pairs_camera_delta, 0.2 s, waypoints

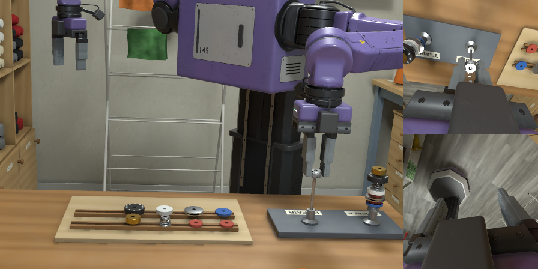R -359 -194 1488, -5 97 25, -73 -21 65, 94. L 210 63 1004, -5 97 25, -100 -3 -9, 21. Base. Camera 420, 5 -97 -25

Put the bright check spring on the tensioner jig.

R: position x=+0 y=+0 z=+0 | L: position x=+0 y=+2 z=+0 rotation rx=+0.0 ry=+0.0 rz=-0.1 grip=-21 | base forward=+0 left=+0 turn_left=+0.0
